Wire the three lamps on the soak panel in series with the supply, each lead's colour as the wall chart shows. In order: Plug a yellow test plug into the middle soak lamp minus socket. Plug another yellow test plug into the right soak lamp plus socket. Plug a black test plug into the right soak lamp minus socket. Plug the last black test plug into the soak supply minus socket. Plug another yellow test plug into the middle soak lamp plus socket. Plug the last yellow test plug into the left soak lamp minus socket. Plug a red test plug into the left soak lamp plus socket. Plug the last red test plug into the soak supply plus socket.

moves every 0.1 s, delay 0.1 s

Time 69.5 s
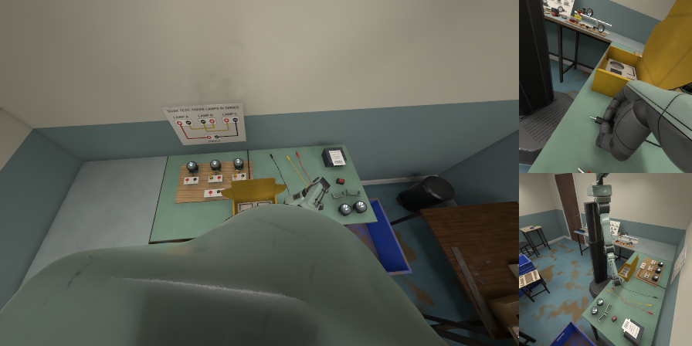C560 R543747324499596471400500503000t523541628i525566630m508553586r487548577e532649285

R500491499t500505499i500496499m500500497r500501497
R500490500t501505498i501495498m500500496r500500497
R500489500t501506498i501494498m500500496r500500497
R499492500t500507497i501493497m500500496r500501497
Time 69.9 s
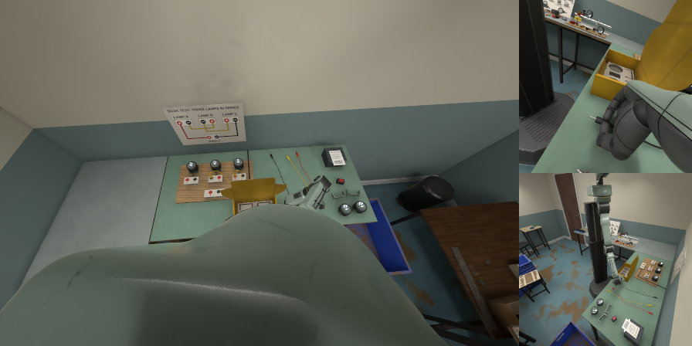C560 R543743324499596471400500503000t523541628i525566631m508553582r487549573e530651282

hold
R500499500t500508497i501492496m500501497r500501497
Rt501508497r500501497
Rm500501498
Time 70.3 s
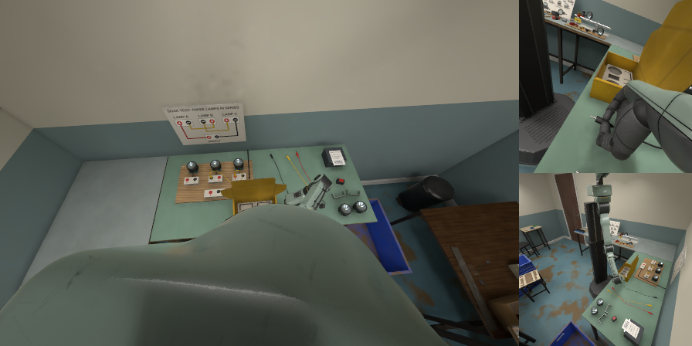C560 R543741324499596471400500503000t523542628i525566631m508553578r486550570e529651281

Ri502492495
hold
R501498501501501500500
R502495502504503500500
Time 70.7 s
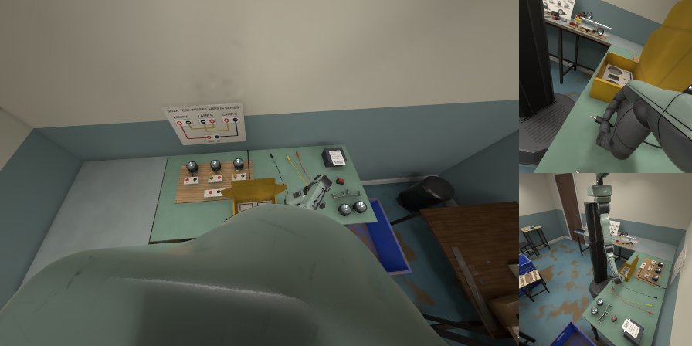C560 R543741324499596471400500503000t523542629i525566631m508554576r486551568e529651281

R502491503507504500500
R502487504510504501500t500508496i501491495r500501499
R504484506512504503500
R504482508512504504500t501510495i502489494
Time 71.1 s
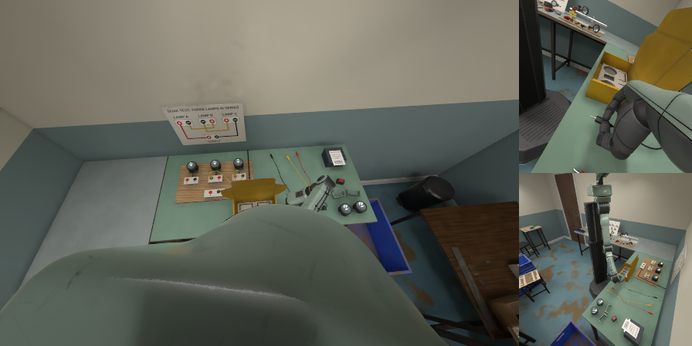C560 R544736326496599483400498509000t523542629i525566631m508554576r486552568e526655274

R505478510513504504500t501511495i502488493
R505473512516505504500t501513494i502487492
R505468514517506504500t501515493i503485491
R506464516518507504500t502516491i502484489
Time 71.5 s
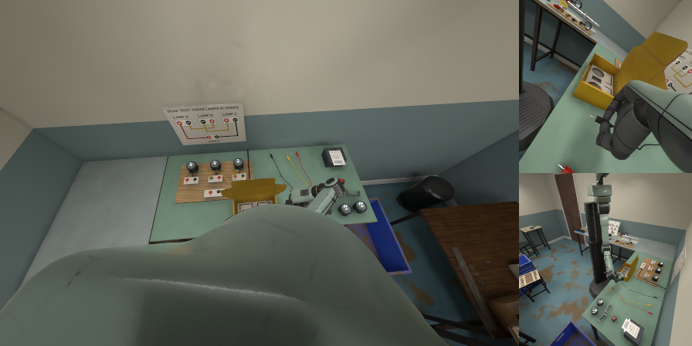C560 R546725332490599506402489514000t523542629i530565632m508554576r486552567e524658267

R507461518517507503500
R506458519516507503500m500500499
R505456521515507503500
R505454522513507503500
